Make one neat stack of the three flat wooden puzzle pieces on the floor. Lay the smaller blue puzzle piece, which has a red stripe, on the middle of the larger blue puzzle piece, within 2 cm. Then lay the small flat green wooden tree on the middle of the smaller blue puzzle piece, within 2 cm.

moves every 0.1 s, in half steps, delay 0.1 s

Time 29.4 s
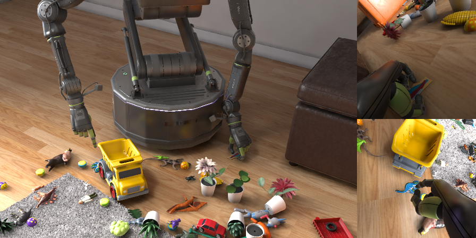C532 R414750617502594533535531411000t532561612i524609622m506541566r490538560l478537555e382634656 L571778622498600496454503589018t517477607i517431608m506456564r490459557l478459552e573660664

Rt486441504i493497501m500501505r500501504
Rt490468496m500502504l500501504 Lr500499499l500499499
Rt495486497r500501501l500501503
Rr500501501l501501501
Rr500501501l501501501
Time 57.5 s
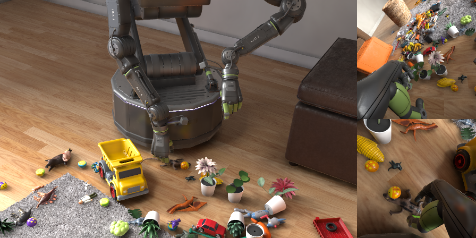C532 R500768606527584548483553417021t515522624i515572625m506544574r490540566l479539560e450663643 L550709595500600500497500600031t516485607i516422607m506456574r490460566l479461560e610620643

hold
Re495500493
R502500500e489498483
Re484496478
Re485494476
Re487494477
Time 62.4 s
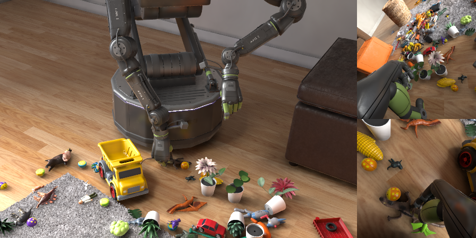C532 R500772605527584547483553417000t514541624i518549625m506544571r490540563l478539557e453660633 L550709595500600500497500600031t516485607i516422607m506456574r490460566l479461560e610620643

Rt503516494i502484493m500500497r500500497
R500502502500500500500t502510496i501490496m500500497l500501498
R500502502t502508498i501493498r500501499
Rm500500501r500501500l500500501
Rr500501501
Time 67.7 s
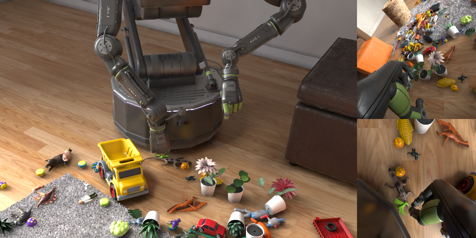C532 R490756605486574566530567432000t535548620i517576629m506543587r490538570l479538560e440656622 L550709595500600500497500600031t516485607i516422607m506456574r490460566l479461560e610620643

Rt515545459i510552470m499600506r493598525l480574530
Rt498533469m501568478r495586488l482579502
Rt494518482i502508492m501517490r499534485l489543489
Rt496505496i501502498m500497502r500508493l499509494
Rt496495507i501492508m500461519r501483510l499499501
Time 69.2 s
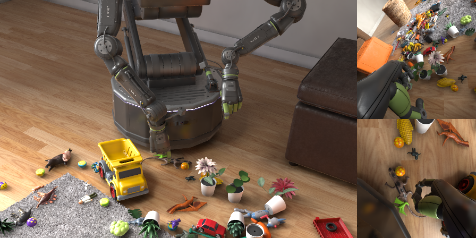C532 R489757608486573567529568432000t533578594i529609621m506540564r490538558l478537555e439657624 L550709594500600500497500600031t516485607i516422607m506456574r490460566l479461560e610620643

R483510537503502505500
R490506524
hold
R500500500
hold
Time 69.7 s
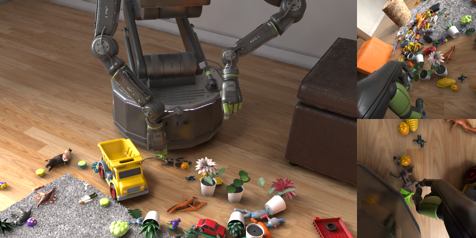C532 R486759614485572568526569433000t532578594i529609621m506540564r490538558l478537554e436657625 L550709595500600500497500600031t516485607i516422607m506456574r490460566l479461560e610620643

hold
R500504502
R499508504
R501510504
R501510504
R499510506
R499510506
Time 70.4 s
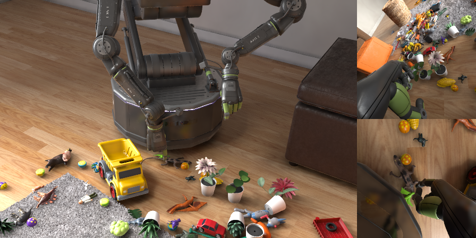C532 R486761615485572568526569433000t532578594i529609621m506540564r490538558l478537554e438658626 L550709594500600500497500600031t516485607i516422607m506456574r490460566l479461560e610620643

R500510502
R500510500
R500508500
R502506500
R500506500
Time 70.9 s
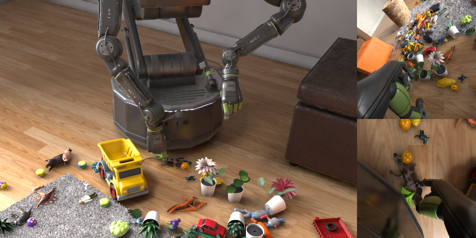C532 R486764616485572568526569433000t532578594i529609621m506540564r490538558l478537554e440658627 L550709595500600500497500600031t516485607i516422607m506456574r490460566l479461560e610620643

R500506500
R500504500
R500504500
R500504498
R501500496
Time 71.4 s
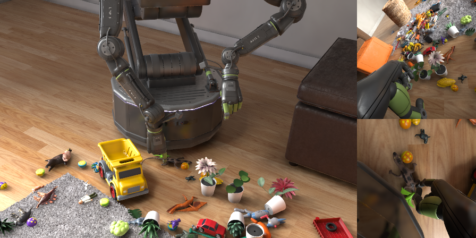C532 R486765616485572568526569433000t532578594i529609621m506540564r490538558l478537554e442659627 L550709595500600500497500600031t516485607i516422607m506456574r490460566l479461560e610620643

R500500502
R500500502
hold
R500500500i499500500
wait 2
R501500494
R501500486
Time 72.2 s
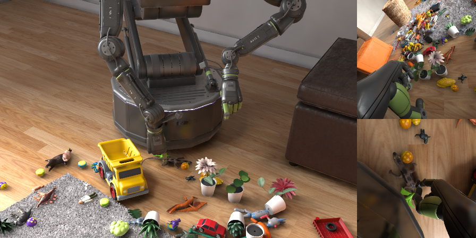C532 R486765616485572568526569433000t532578594i528609621m506540564r490538558l478537554e442659627 L550709595500600500497500600031t516485607i516422607m506456574r490460566l479461560e610620643

R502500484
R504500484i500501500
R502500482
R502498482
R502500484i501502500
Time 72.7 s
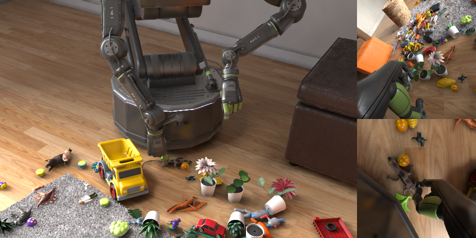C532 R486765611485572568526569433000t532578594i528609622m506540564r490538558l478537554e445658625 L550709595500600500497500600031t516485607i516422607m506456574r490460566l479461560e610620643

R503500486
R501500486
R501500486i500501499
R500500490i499500499
R501500496i499502499
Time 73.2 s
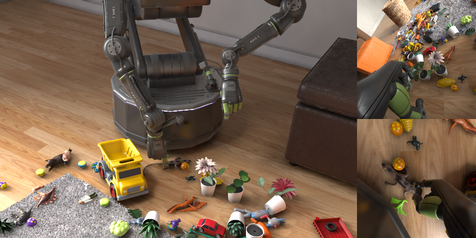C532 R487765607485572568526569433000t532578594i529609622m506540564r490538558l478537554e449657623 L550709595500600500497500600031t516485607i516422607m506456574r490460566l479461560e610620643

R500500498i500501500
hold
hold
hold
R500490500i500501499
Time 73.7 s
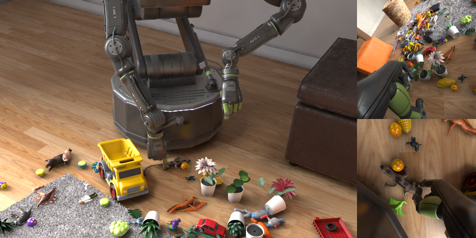C532 R487765607485572568526569433000t532578594i529609622m506540564r490538558l478537554e449657623 L550709595500600500497500600031t516485607i516422607m506456574r490460566l479461560e610620643

R500478500
R500474498
R503474497
R503476495495504495500
R507476489490506488500
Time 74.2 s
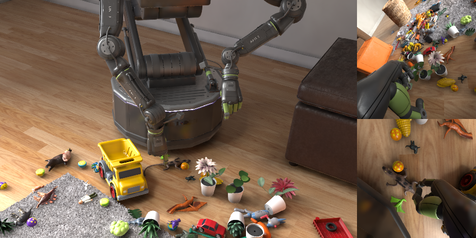C532 R487759606487573567527568431000t532578594i529610621m506540564r490538558l478537554e440656623 L550709594500600500497500600031t516485607i516422607m506456574r490460566l479461560e610620643

R513478480486510482500
R523482470483512478500
R527496469481512473500
R530506468481514473500
R531510470481514475500
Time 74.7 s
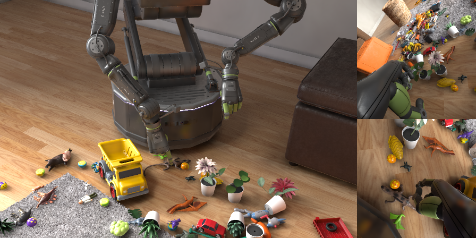C532 R494756599510583554531549419000t532578594i529610621m506540564r490538558l478537554e432657626 L550709595500600500497500600031t516485607i516422607m506456574r490460566l479461560e610620643

R531512470481512477500
R526512477486508482500
R516510485490506488500
R508504492
hold
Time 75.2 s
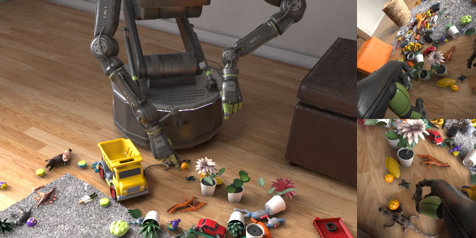C532 R500759593526586543531535412000t532578594i529610621m506540564r490538558l478537554e436658628 L550709595500600500497500600031t516485607i516422607m506456574r490460566l479461560e610620643

hold
R500500500
hold
Rt500493508i498499501
Rt497474523i493498502m500501503r500500502
Rt490438531i490496503m500502507l501500501
Rt486431522i492494503m501501507r500501504l501501503
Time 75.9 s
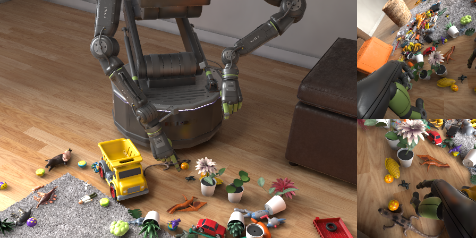C532 R500759593526587543531535412010t529550619i522609623m506541568r490537560l478537555e436658628 L550709595500600500497500600031t516485607i516422607m506456574r490460566l479461560e610620643

Rt487445506i493497501m501501506r500503506
Rt492469497i496499500m500502504l501500502
Rt496482496l500500501
Rl500500501
hold
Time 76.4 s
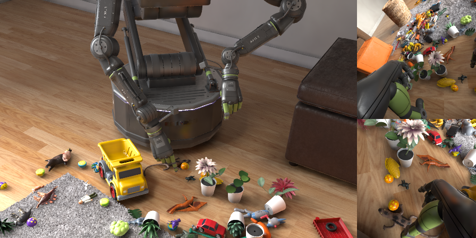C532 R500759593526587543531535412070t516490624i515606624m506543574r490540566l478538558e436658628 L550709595500600500497500600031t516485607i516422607m506456574r490460566l479461560e610620643

Rl501501501
Re504508517
Rl500501501e510512529
R500500500e512512529
Re512512527
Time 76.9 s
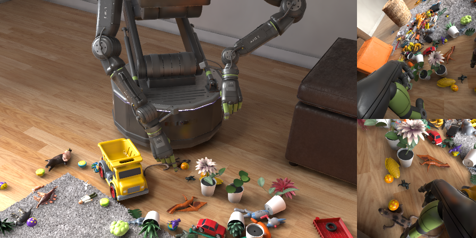C532 R500759593526586543531535412072t515488623i515606624m506544574r490541566l479539559e437660633 L550709594500600500497500600031t516485607i516422607m506456574r490460566l479461560e610620643

Re514510528
R500502502t500511501i500489501
R499506506
R500508508t500514501i500486501
R502508511t500512500i500487500
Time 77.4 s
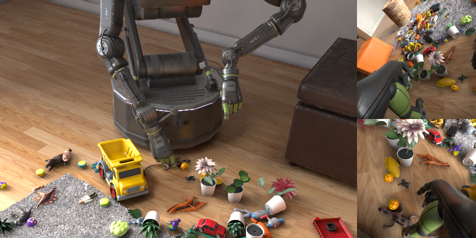C532 R500760594526586543531535412053t515500624i515593625m506544574r490541566l478539559e440662636 L550709594500600500497500600031t516485607i516422607m506456574r490460566l479461560e610620643

R502508511498500500500t500512500i500487500
R500506510t500512500i500488500
R500506508t500511500i500493500
R500508508t500509500i500495500
R500508510t500502500i500496500
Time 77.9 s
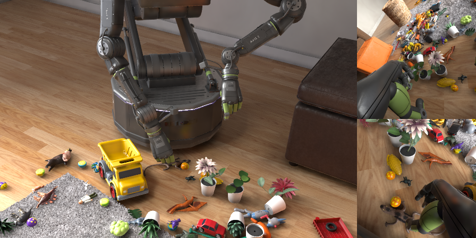C532 R500762597526587542531534411027t515518625i515576625m506544574r490541566l478539559e440662638 L550709595500600500497500600031t516485607i516422607m506456574r490460566l479461560e610620643

R500508508t500502500
R501508506500502498500t500503499i500495499
R501506506t501514497i502486497m500500497r500500498l501500498
R500506508500500500500t500505499i500495499m500500499r500499500l501500500
R501506506t499497501i499505501m500500501r500500501l500500501
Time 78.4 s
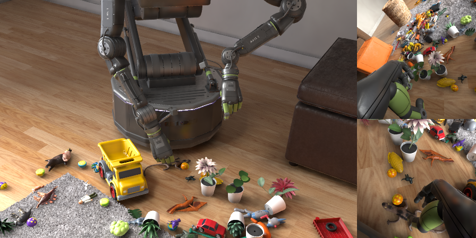C532 R500764599527587542531534411012t516528623i516565623m506543572r490540565l479539558e441663639 L550709595500600500497500600031t516485607i516422607m506456574r490460566l479461560e610620643

R501508506
R501508506
R501506506t500498500
R499508506
R499508506
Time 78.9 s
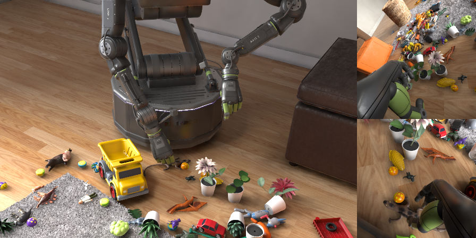C532 R500766601527587542531534411023t515521624i515573625m506543574r490540566l478539560e442663639 L550709595500600500497500600031t516485607i516422607m506456574r490460566l479461560e610620643

R501506504
R501506504
hold
R500500500
hold
hold
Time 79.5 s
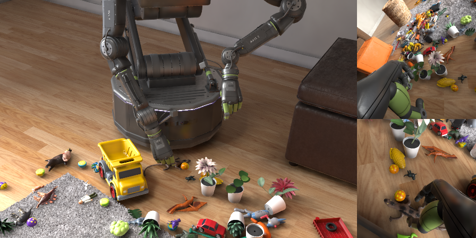C532 R500767601527587542531534411023t515520624i515573625m506543574r490540566l478539560e443663639 L550709595500600500497500600031t516485607i516422607m506456574r490460566l479461560e610620643

R500502502
R497506503
R497508505502498502500
R499508506
R499510506
R499510506
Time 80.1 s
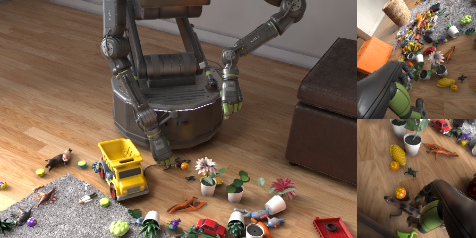C532 R500769603526587543531534412023t515520624i515573625m506543574r490540566l478539560e444663639 L550709595500600500497500600031t516485607i516422607m506456574r490460566l479461560e610620643

R499510504
R500510502
R500510500
R500508502
R500506500
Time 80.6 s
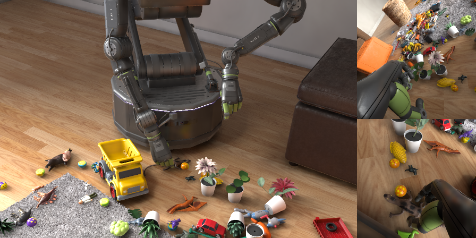C532 R500771604526587543531534411023t515520624i515573625m506543574r490540566l478539560e447662638 L550709595500600500497500600031t516485607i516422607m506456574r490460566l479461560e610620643

R500506500
R500506500
R500506500
R500506500
R500500500
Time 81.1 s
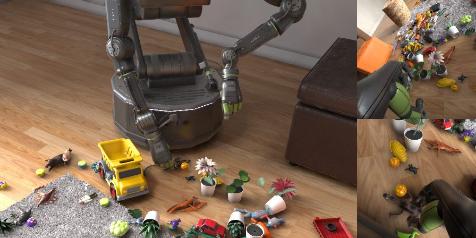C532 R500773603526587542531534411022t515520624i515571625m506543574r490540566l478539560e450662636 L550709595500600500497500600031t516485607i516422607m506456574r490460566l479461560e610620643

hold
R500500502
Ri499502501
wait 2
Rt500505500i500495500
Ri500494500
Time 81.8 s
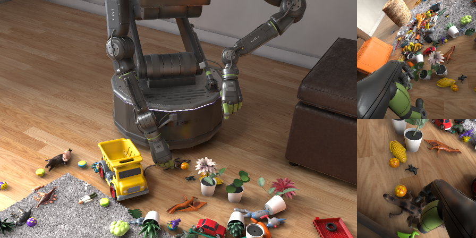C532 R500772603526587542531534411021t515522624i515572626m506543574r490540566l478539560e449662636 L550709595500600500497500600031t516485607i516422607m506456574r490460566l479461560e610620643

Ri500493500
R502500500t500504500i500494500
Ri500493500
Rt500504500i501493499
Rt500504500i501493499
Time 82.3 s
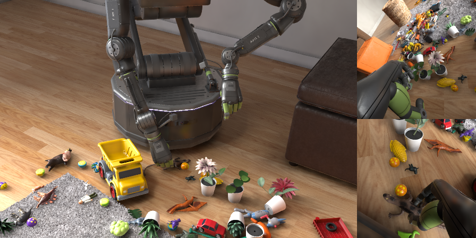C532 R500773604526587543531534411009t515528624i515561626m506543574r490540566l478539560e449662636 L550709595500600500497500600031t516485607i516422607m506456574r490460566l479461560e610620643

Rt500504500i501494500
Rt500504500
Rt500504500i500495500
Rt500504500i501495500
Rt500505500
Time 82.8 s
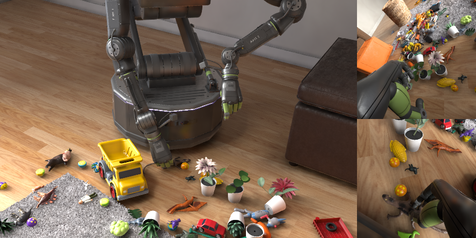C532 R500773604526587543531534411000t515534624i516554626m506543574r490540566l478539560e449662636 L550709595500600500497500600031t516485607i516422607m506456574r490460566l479461560e610620643

Rt500503499i501496498
Rt501507498i501493497m500500498r500500498l501500498
Rm500500497r500500497
Rt500507498m500500497r500500497l501500497
R500502502m500500497r500500497
Rm500500497l500501498
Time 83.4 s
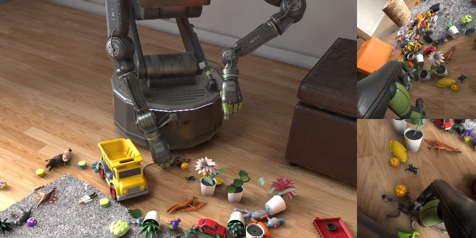C532 R500772603526587543531534411000t516535624i517549624m506544571r490540563l479539557e449662636 L550709595500600500497500600031t516485607i516422607m506456574r490460566l479461560e610620643

R500504502r500501498
hold
R500506502
Rt500507498l500500499
R499504504500500500500
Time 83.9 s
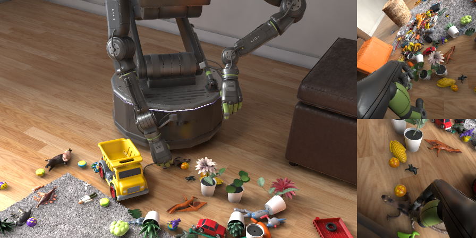C532 R500773603526587543531534411000t516533625i518548624m506544569r490541561l479540555e450662636 L550709595500600500497500600031t516485607i516422607m506456574r490460566l479461560e610620643

hold
hold
hold
R497494503
R495486503t499504499i499504501m500500501r500500501l500500501
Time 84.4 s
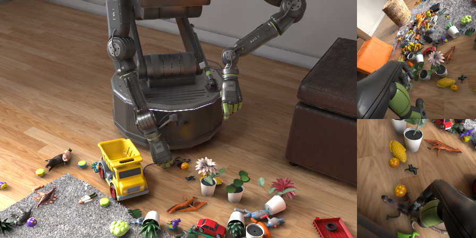C532 R499772603526587543532534412000t516536624i518548624m506544569r490541561l479540555e449662636 L550709595500600500497500600031t516485607i516422607m506456574r490460566l479461560e610620643

R491484502498502498500t499495500i498513502m500500504r500500502l501499503
R485488503497504495500t500491500i498517501m500500505r499501503
R476492505495506495500m500499503r500500502l500499503e457502517
R472494504495508495500t500495500i499508500m500500502r500500502
R472496504495508493500l500500502
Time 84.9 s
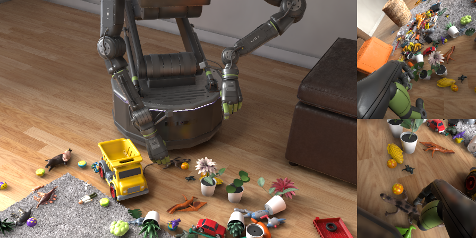C532 R495769604531587539529530409011t515528624i515566625m506543574r490541564l479539559e438663641 L550709594500600500497500600031t516485607i516422607m506456574r490460566l479461560e610620643

R477498503495506493500r500499501
R479502503495504495500r500499501
R481504504497504497500r500499501
hold
R498502500
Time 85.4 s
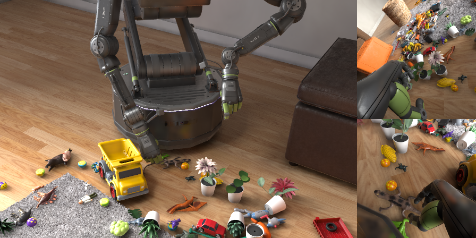C532 R490770605536587534526526407013t515527624i515567625m506543574r490540566l479539560e432663643 L550709595500600500497500600031t516485607i516422607m506456574r490460566l479461560e610620643

R500502500
hold
hold
hold
Re494496488
Re492494480
